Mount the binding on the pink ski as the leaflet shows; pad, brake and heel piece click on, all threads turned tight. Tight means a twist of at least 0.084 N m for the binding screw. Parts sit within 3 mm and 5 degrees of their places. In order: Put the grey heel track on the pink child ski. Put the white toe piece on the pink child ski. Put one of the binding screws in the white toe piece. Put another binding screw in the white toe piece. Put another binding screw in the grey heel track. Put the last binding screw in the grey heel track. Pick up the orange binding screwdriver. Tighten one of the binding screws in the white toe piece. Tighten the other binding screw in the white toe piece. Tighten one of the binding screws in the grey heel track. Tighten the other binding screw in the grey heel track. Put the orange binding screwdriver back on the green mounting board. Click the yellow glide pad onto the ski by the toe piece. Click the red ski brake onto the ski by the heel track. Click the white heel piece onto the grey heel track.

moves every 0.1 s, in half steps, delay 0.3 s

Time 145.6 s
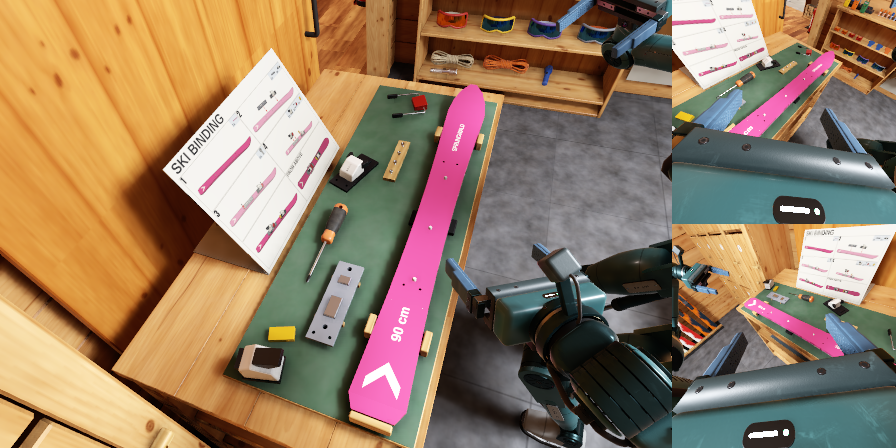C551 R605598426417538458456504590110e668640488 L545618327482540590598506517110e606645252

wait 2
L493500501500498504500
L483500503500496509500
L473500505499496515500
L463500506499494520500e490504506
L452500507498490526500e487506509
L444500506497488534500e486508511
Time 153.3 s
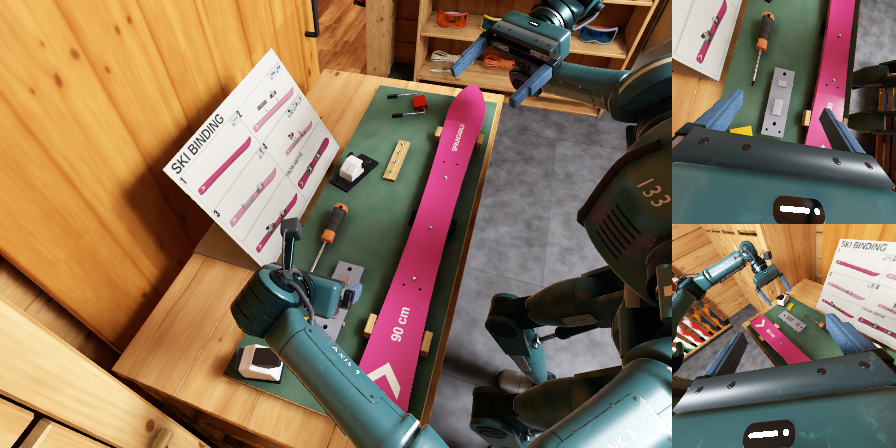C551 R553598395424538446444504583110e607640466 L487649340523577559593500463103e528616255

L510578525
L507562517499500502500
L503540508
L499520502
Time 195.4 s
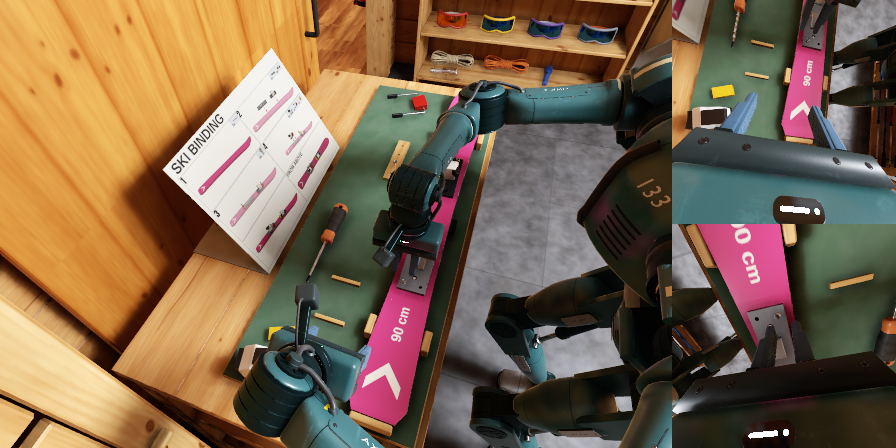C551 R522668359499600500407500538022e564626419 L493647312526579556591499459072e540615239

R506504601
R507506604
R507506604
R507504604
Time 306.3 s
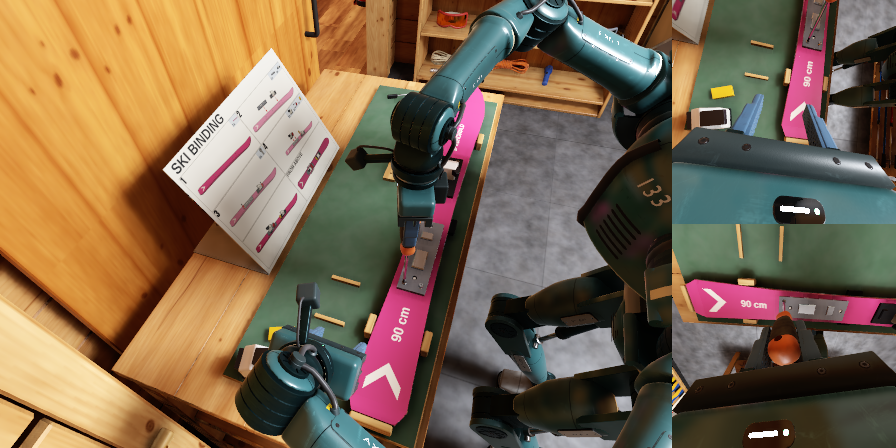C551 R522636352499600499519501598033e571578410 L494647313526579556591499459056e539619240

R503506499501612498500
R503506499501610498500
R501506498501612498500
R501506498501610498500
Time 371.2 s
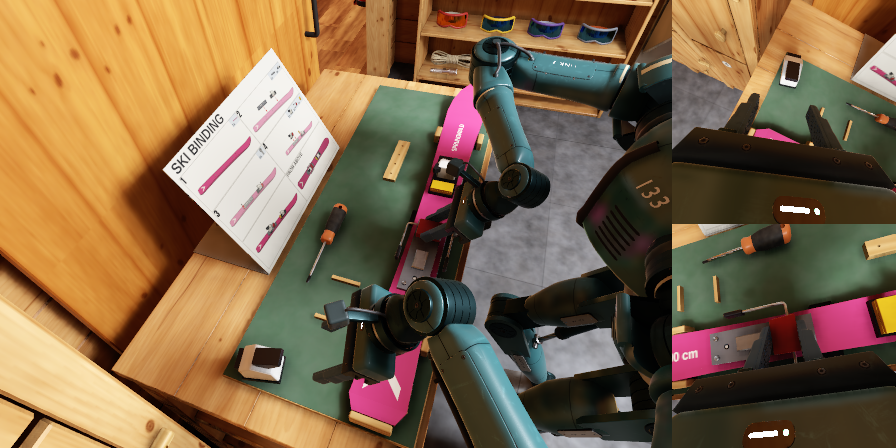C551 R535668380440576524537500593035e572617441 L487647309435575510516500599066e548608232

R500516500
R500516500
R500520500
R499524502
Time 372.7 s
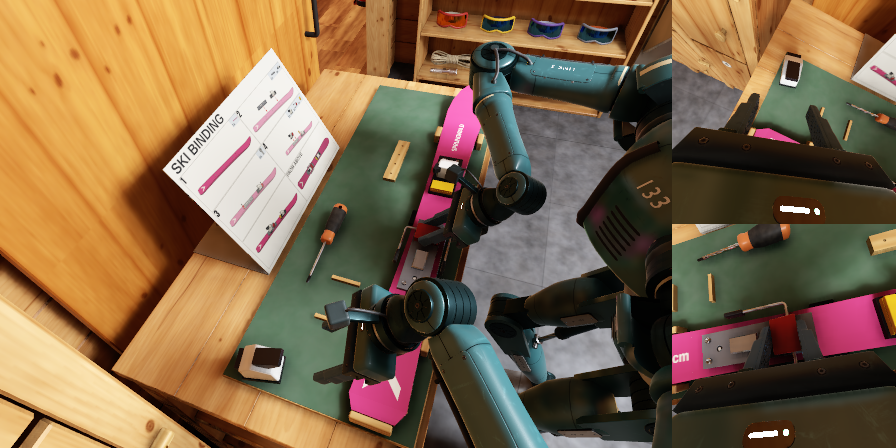C551 R534672380438575524537501593035e572620441 L487647309435575510516500599066e548608232

hold
hold
R500496500
R502500501500500500519
R502500501
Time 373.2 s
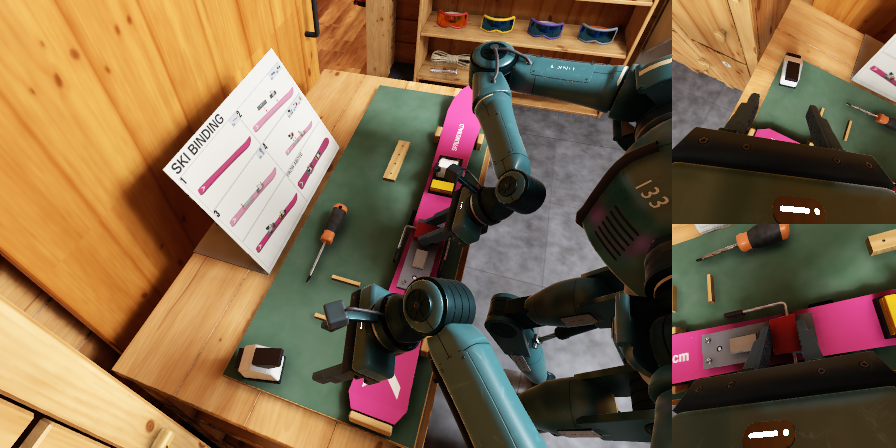C551 R534672380439575524538501593035e573620441 L487647309435575510516500599066e548608232

hold
hold
hold
hold
hold
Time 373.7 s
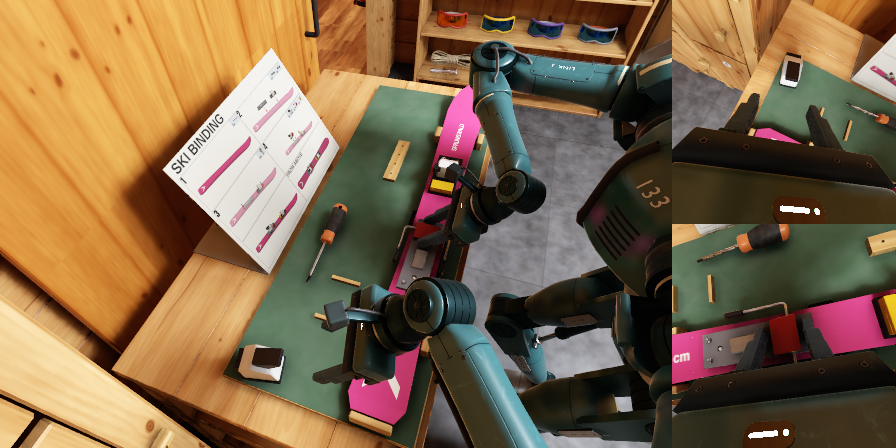C551 R534672381438575524538501593054e573620441 L487647309435575510516500599066e548608232

R503486499 L484506505500500500504
R505470503500498500500 L463516511
R508458524500492500500e522468533 L437526520
R512456548501484498500e549460567 L419534524497500501500
R513460569500478500500e577462587 L412538528
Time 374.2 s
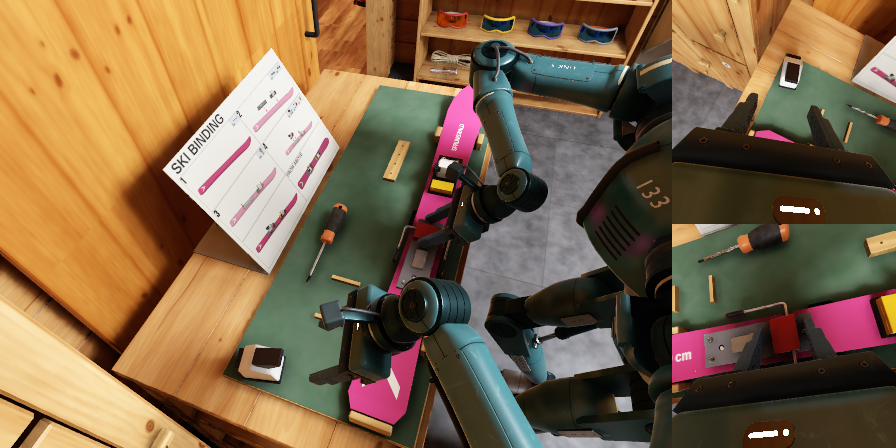C551 R535670380438575524537501593054e573619441 L485648310435575510516500599070e547608233

R514468580500474500500e605474599 L417542528
R513474587501472498500e626486598 L441538520
R512478589501472498500e637494584 L471534508
R512478593500472500500e651492570 L487516503
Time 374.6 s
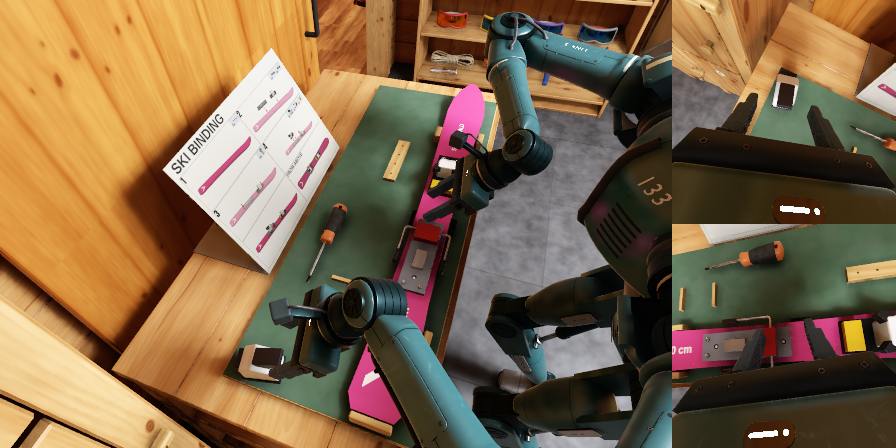C551 R537661392436575516525500597054e582612454 L467656315435576509516501599070e538606241

R514482594500470500500
R513480596500470500500 L500500500
R514480594501472498500
R513478596501470498500
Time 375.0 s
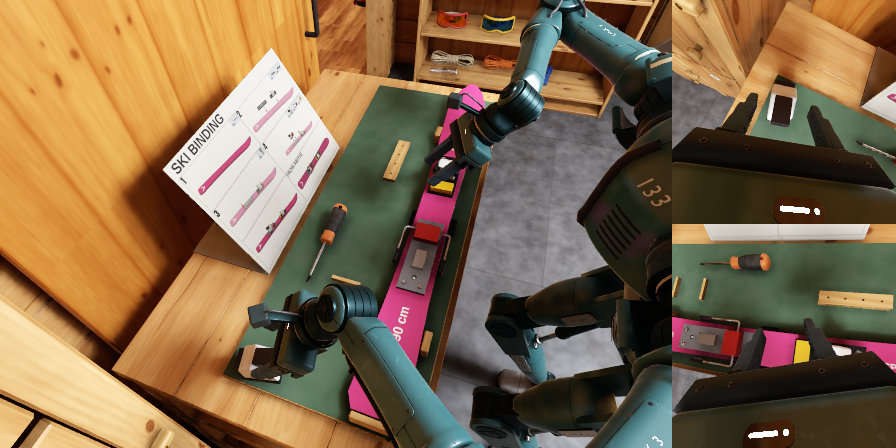C551 R540656411434575502504500600054e611609472 L461661317435575509516501599070e534608247

R512480593500470500500
R513480596500470500500
R514482594501470498500
R514482589501470498500
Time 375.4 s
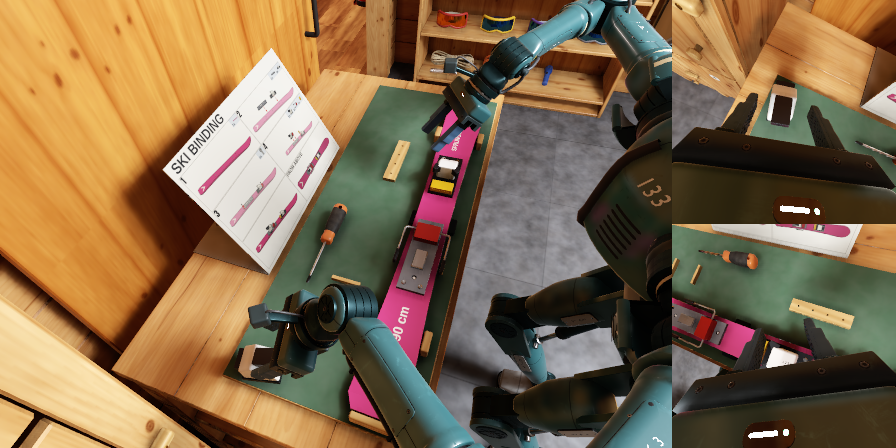C551 R543651432436576488482500598054e640611477 L461661316435575509516501599070e534608247

R514484580503472499500
R512488562502480501500
R507490544500486500500
R503496521500492500500
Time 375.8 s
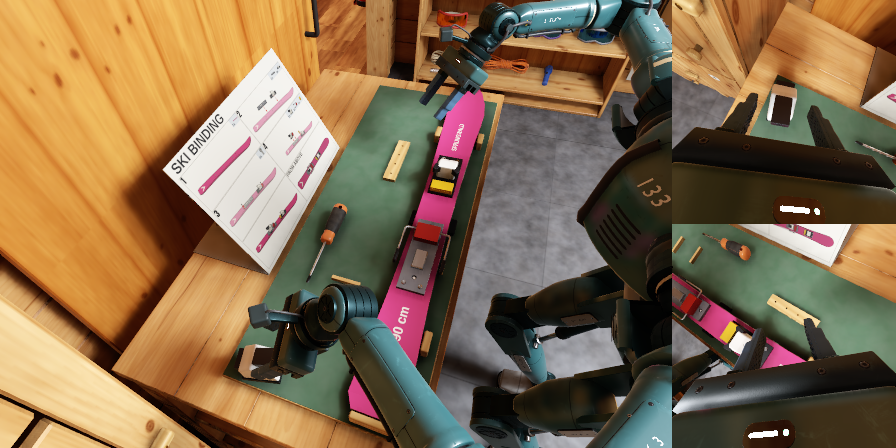C551 R546647452440576474461501592054e652613476 L461661317435575509516501599070e534608247

hold
hold
hold
R500500500 L494514504500498500500
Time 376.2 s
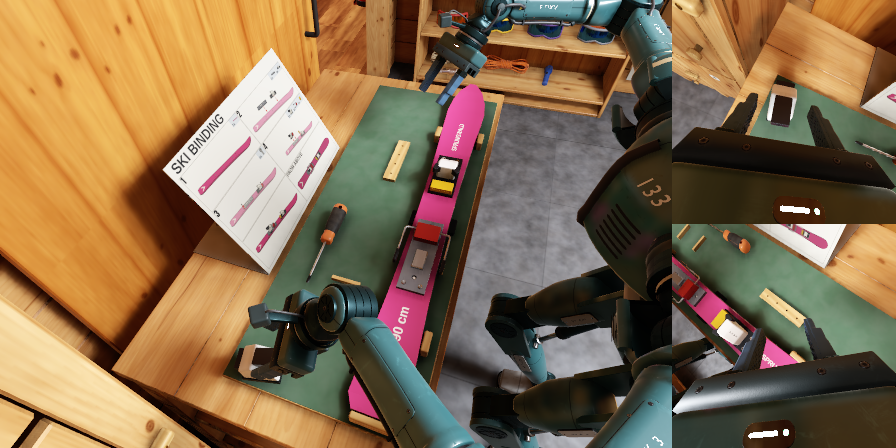C551 R547645459443576469453500588054e653613475 L461661317435575509516501599070e534608247

L487528505502498501500
L485540504
L483544503
L486544502500498500500
L487540503
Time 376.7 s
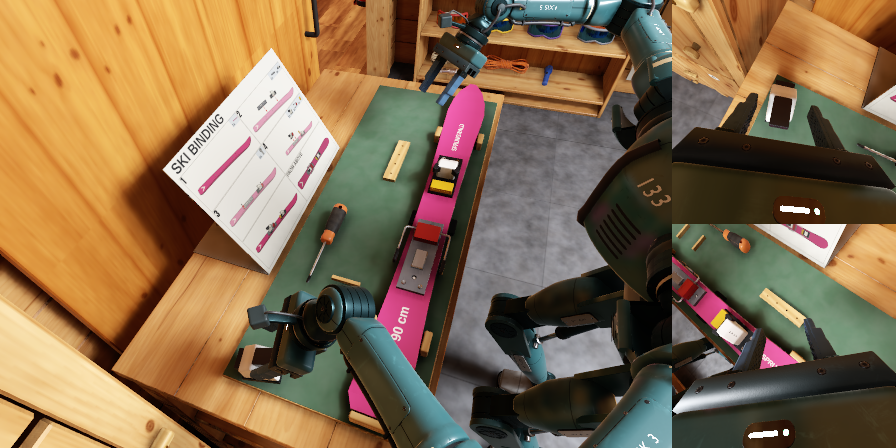C551 R547645459443576469453500588054e653613475 L460664317435575509515501599070e533609248

L487534503
L488530501
L495518502
hold
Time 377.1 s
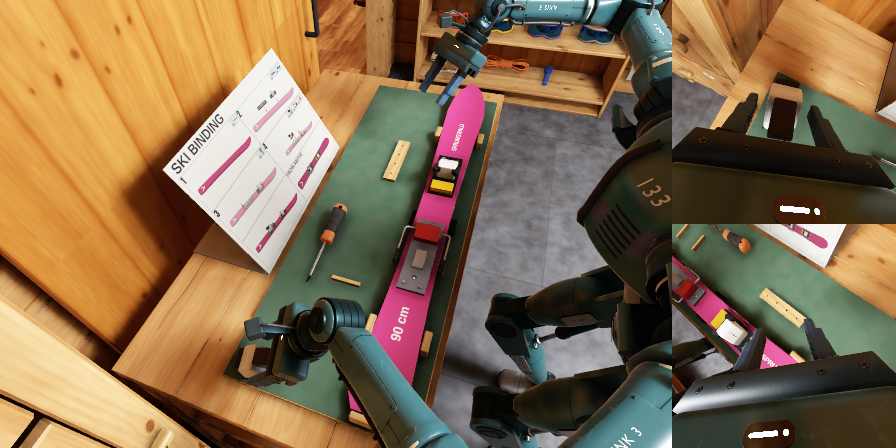C551 R547645459443576469453500588054e653613475 L457674318435575509514501599070e531613251

hold
hold
L499500497500500500460
L499500497500500500460
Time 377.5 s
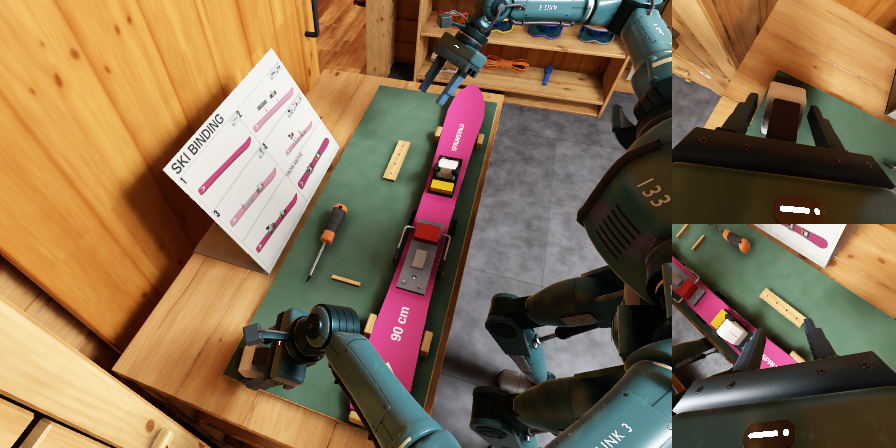C551 R547645459443576469453500588054e653613475 L455678318435575509514500599070e530615252

L500500500500500500460
L500500500500500500460
L500500500500500500460
L500500500500500500490
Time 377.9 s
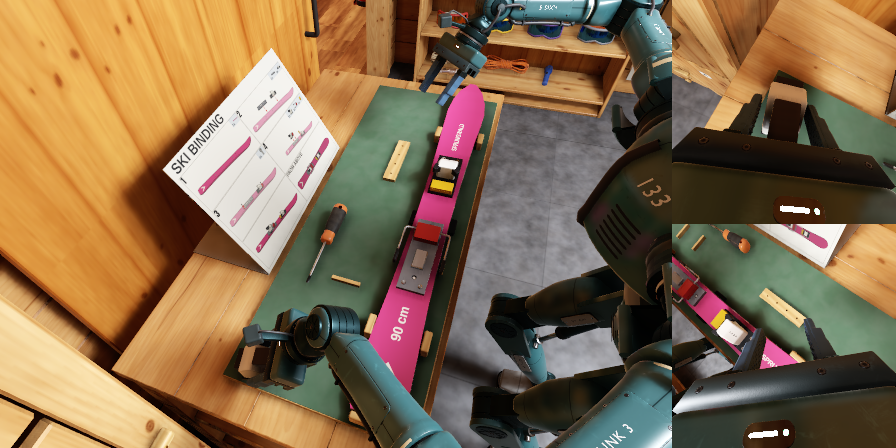C551 R547645459443576469453500588054e653613475 L455678318435575509514500599055e530615252

L500500500500500500490
L500500500500500500490
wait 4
L500484500
L504466502500502500500
L518452513500512500500
L534452526500524500500
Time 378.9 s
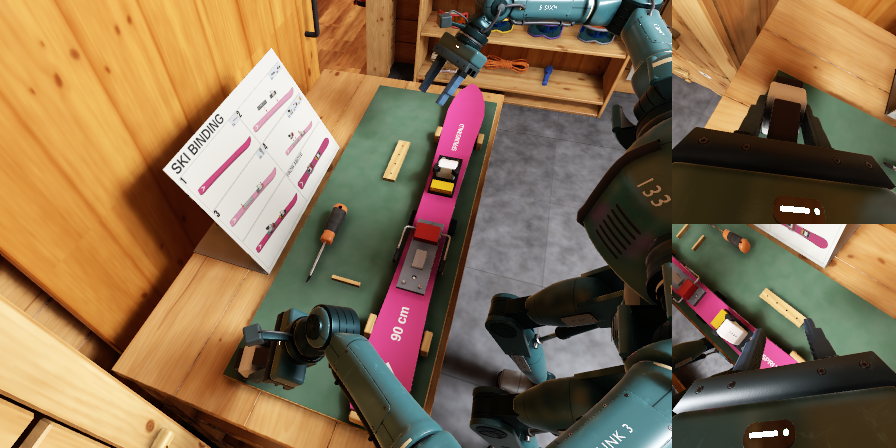C551 R547645459443576469453500588054e653613475 L455678318435575509514500599046e530615252

L544464533502532501500
L548478537502534501500e513490482
L550486538500536500500e512490486
L552490539500536500500e512492486
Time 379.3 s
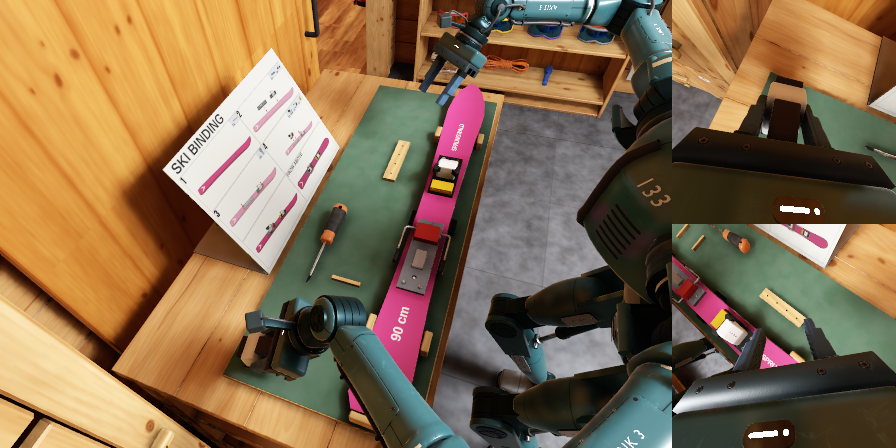C551 R547645459443576469453500588054e653613475 L459669321436575515523501597046e532612249

L553492537500536500500
L553492537500536500500
L553494537500536500500
L552496535502536501500
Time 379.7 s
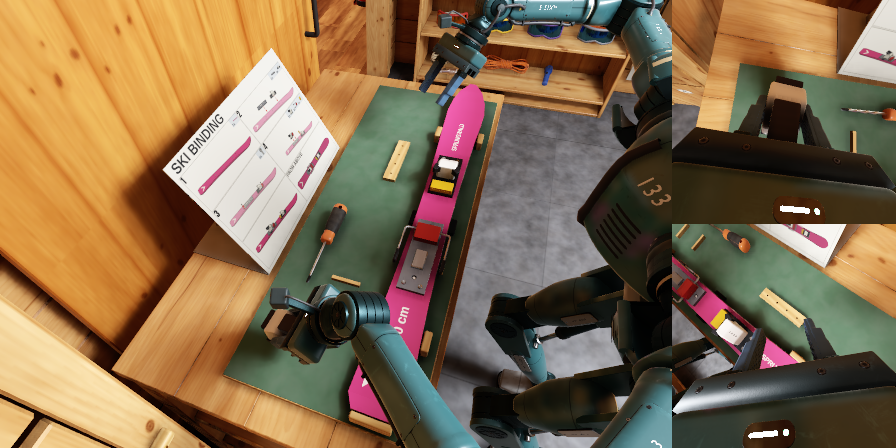C551 R547646459443576469453500588054e653613475 L470666329442575531548500588046e535610245

L552496535502536501500
L554496536501536498500
L554494536500536500500
L556494536500538500500
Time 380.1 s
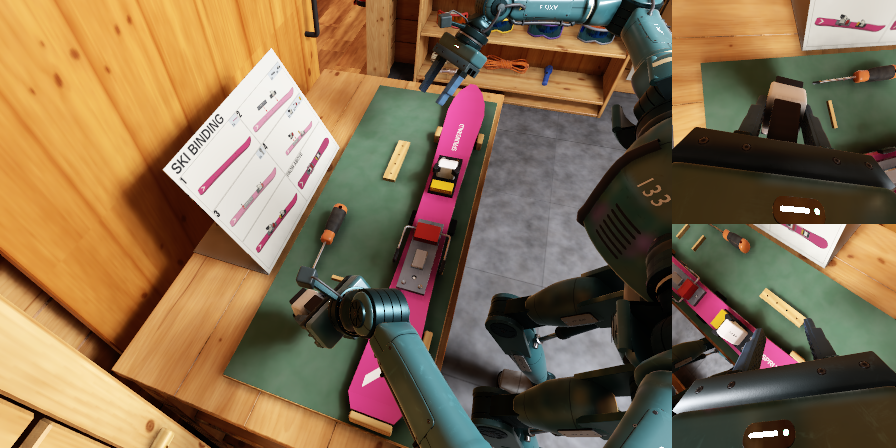C551 R547645459443576469453500588054e653613475 L482665337452575546570500572046e537610243

L556496535500538500500e497492505
Re500496500 L556496535500536500500e495490511
L555494534500536500500
L555494534501536498500
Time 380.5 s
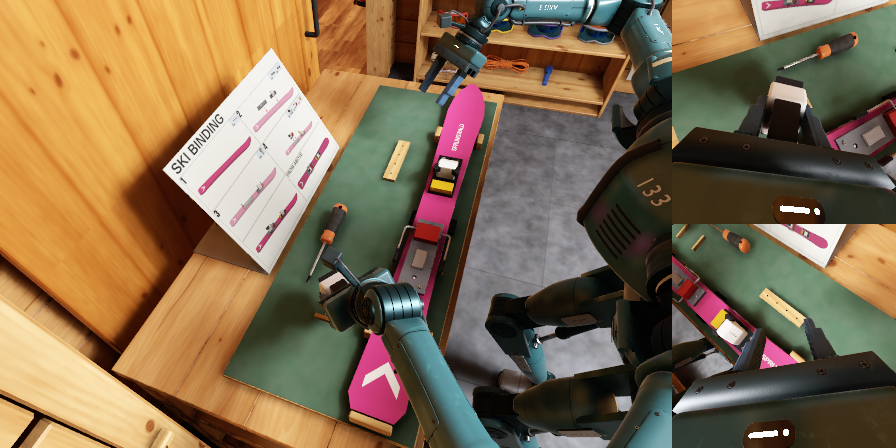C551 R547645459443576469453500588054e653613475 L493664344467575558587500550046e537610243

L556496532501536498500
L556496532502536501500
L556496532502536501500
L556496532500536500500
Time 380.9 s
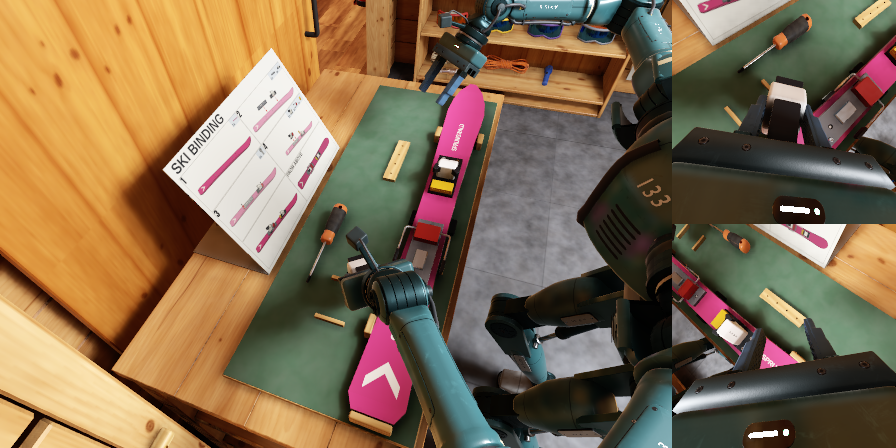C551 R547645459443576469453500588054e653613475 L505663352484575564597499525046e535609245

L556498532500536500500
L554500531500536500500
L555500529500536500500
L553502528500534500500e480502535
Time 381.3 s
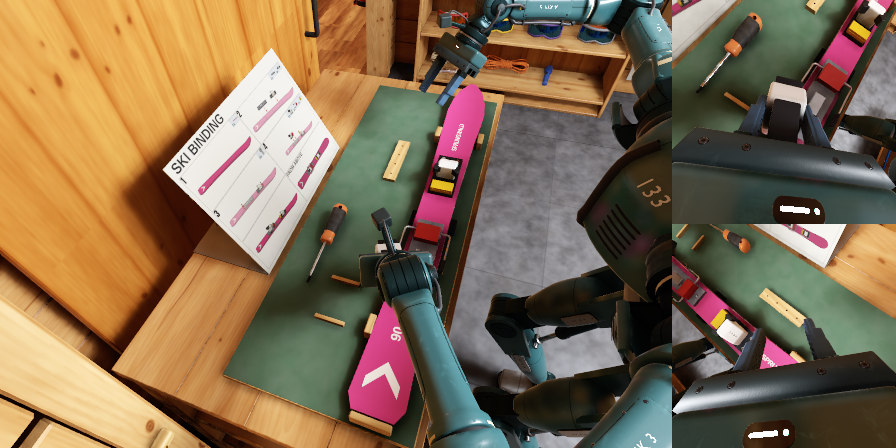C551 R547645459443576469453500588054e653613475 L518662359502574567600500498046e532609249

L540510522500526500500e485502526
L525516512500518500500
L511512505
hold
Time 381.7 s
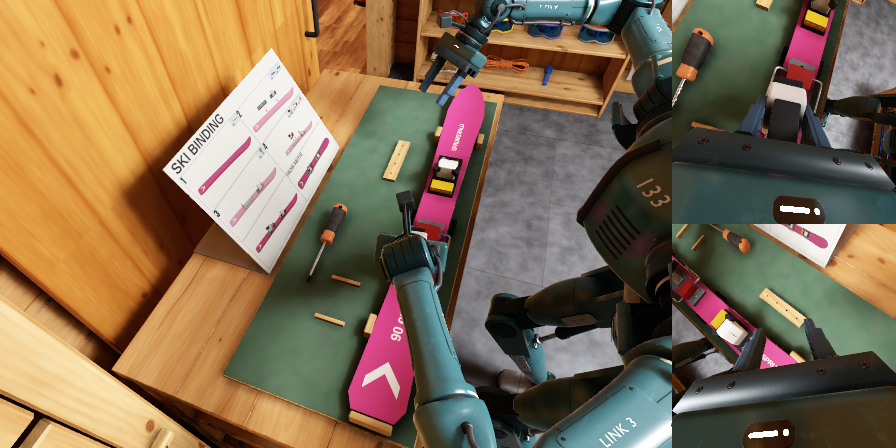C551 R547645459443576469453500588054e653613475 L529662365519574564596500471046e528610256

hold
L501500498
hold
L503508499503500499500
L504516497
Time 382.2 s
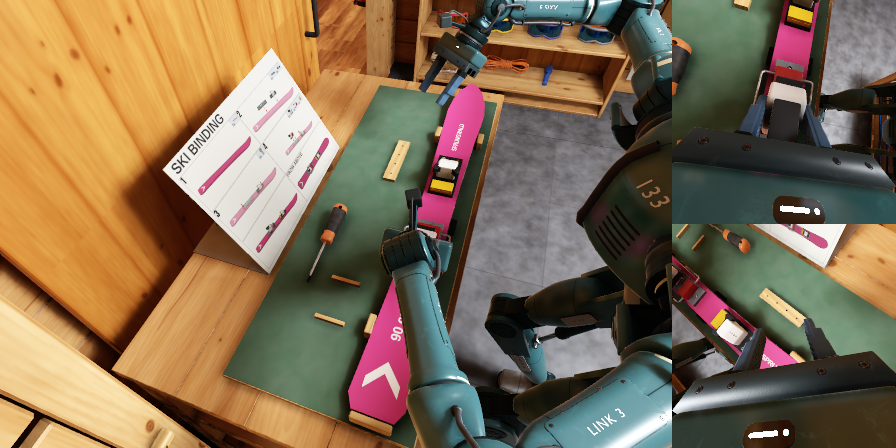C551 R547645459443576469453500588054e653613475 L533665367524574562593500464046e526611259

L501520498
L500518500501500498500
L502518501
L502518501
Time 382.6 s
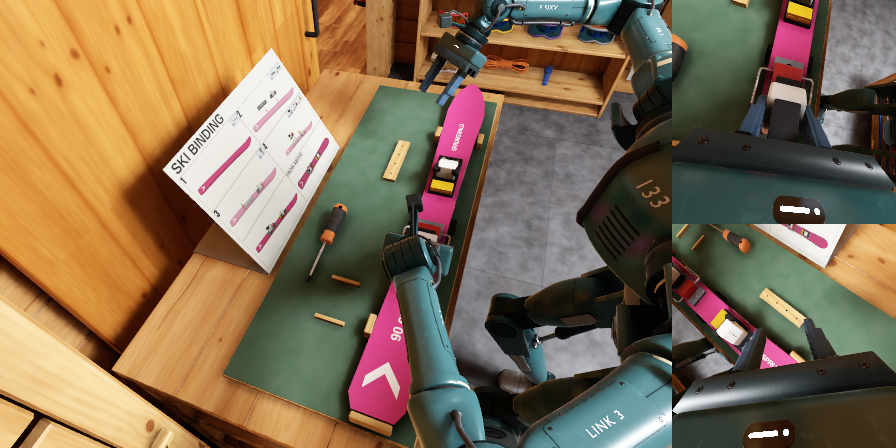C551 R547645459443576469453500588054e653613475 L533667366525573563593500464046e526613258

L502524501
L502530501
L502532501
L503530499498500499500
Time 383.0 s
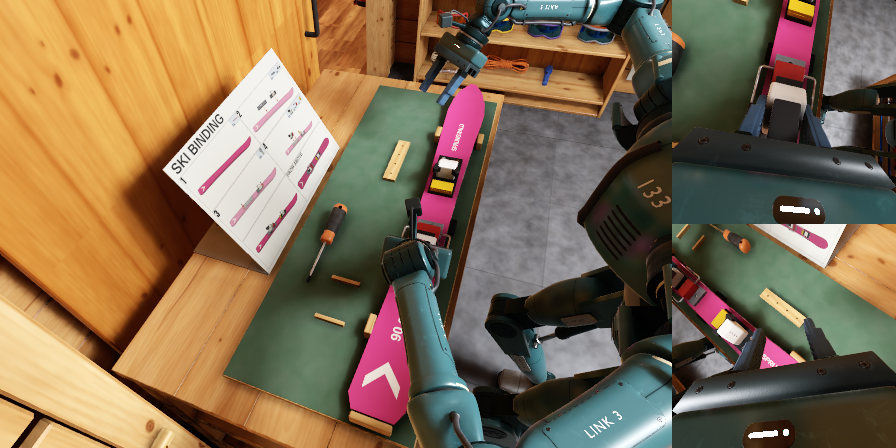C551 R547645459443576469453500588054e653613475 L533669367525573564593500464046e526614258

hold
hold
L503520499
L501512498498500499500
L501502498500500500500
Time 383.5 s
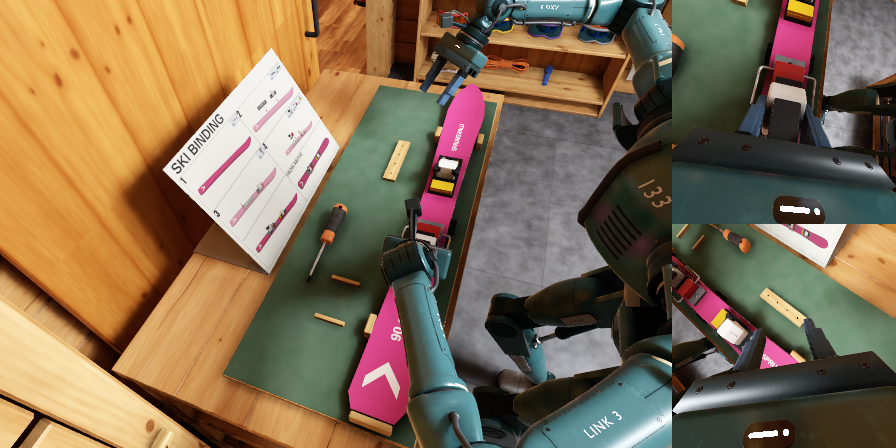C551 R547645459443576469453500588054e653613475 L533669367526572564593500463046e526615258

L501492498
hold
L500490500
hold
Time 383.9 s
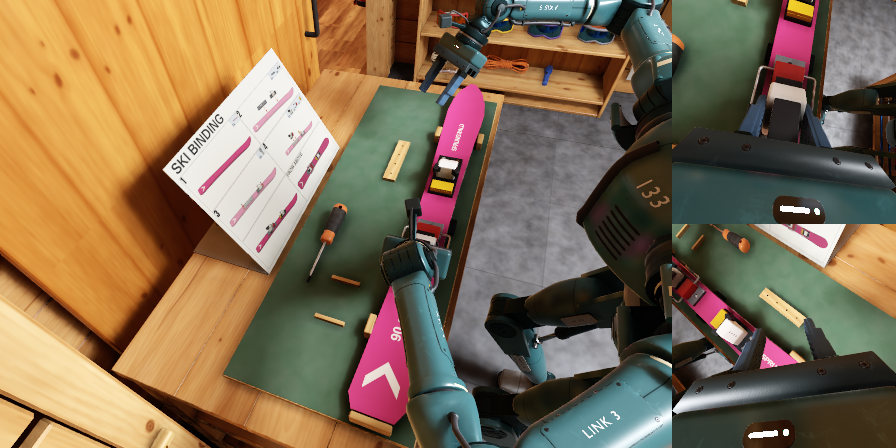C551 R547646459443576469453500588054e653613475 L533669367526572564593500463046e526615258

hold
hold
L501498498
L501502498501500498519
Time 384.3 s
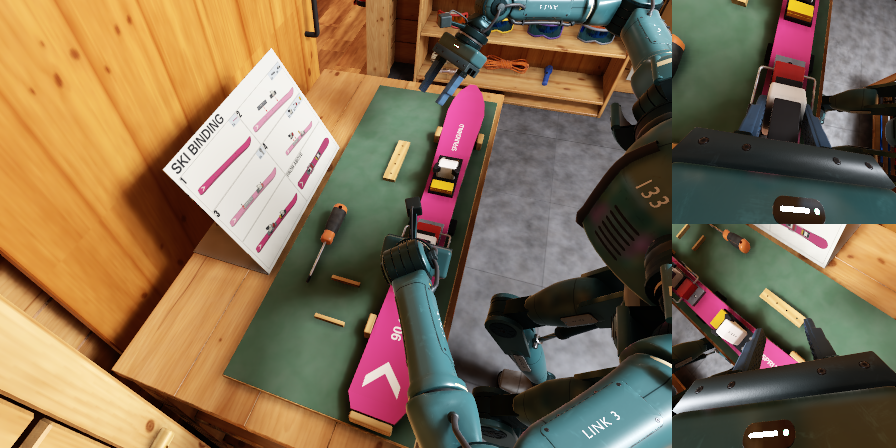C551 R547645459443576469453500588054e653613475 L533668367525573564593500463046e526614258

hold
L501502498500500500500
hold
hold
hold
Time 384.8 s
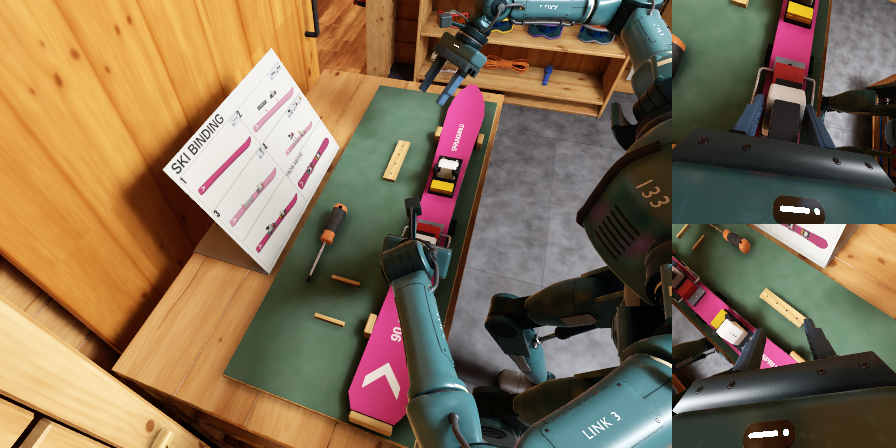C551 R547645459443576469453500588054e653613475 L533668367526572564593500463058e526615258

hold
hold
L498486495
L496470489
L495452484e510474485
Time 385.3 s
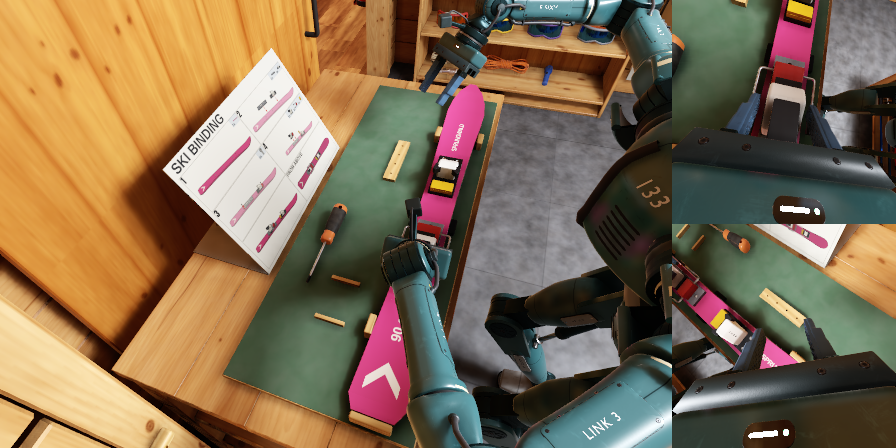C551 R547645459443576469453500588054e653613475 L533668367526572564593500463065e526615258

L492438480500500500515e512474479
L489426472e517476475
L489424468e520480470
L487424467e520478474
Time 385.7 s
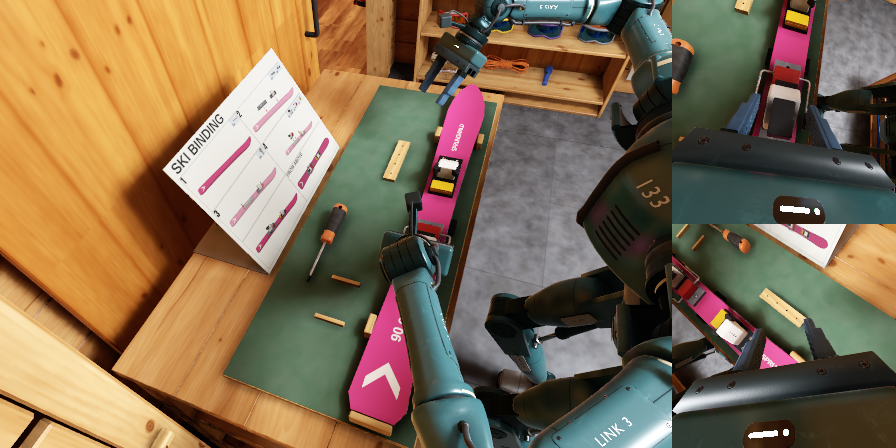C551 R547645459443576469453500588054e653613475 L532661364525572564593500463065e528612256

L488430470
L489444477
L493462483
L497482492
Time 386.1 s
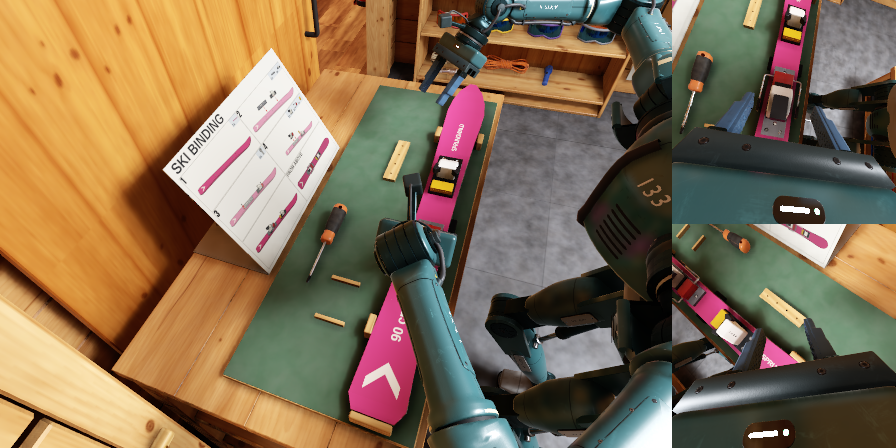C551 R547645459443576469453500588054e653612475 L530645357525572564593500463080e532607249

hold
hold
hold
hold
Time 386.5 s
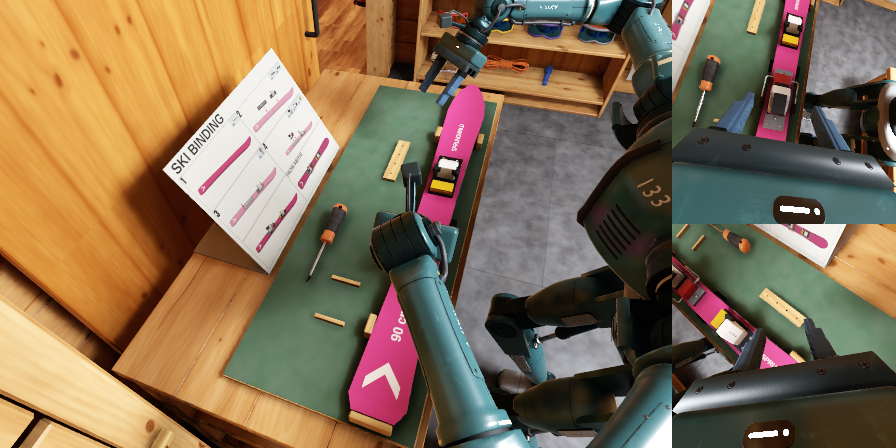C551 R547645459443576469453500588054e653613475 L528638354525572564593500463080e534605247

hold
hold
hold
hold
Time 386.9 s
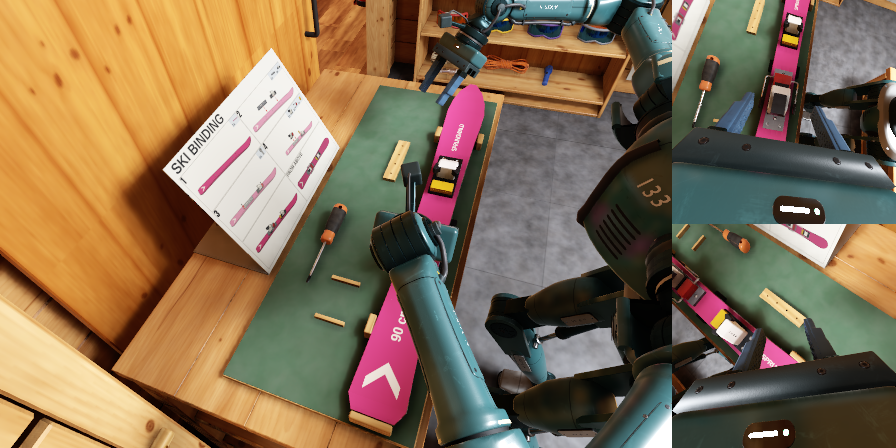C551 R547645459443576469453500588054e653613475 L528638354525572564593500463080e534605247

hold
hold
hold
hold
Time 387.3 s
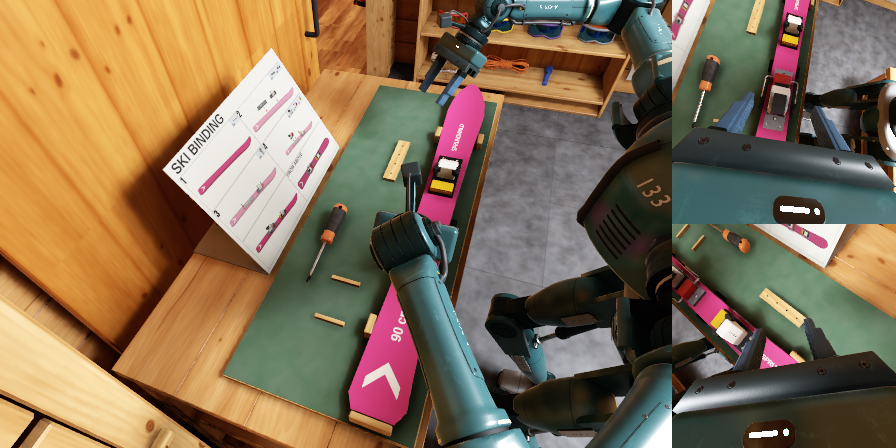C551 R547645459443576469453500588054e653613475 L528638354525573564593500463080e534605247

done
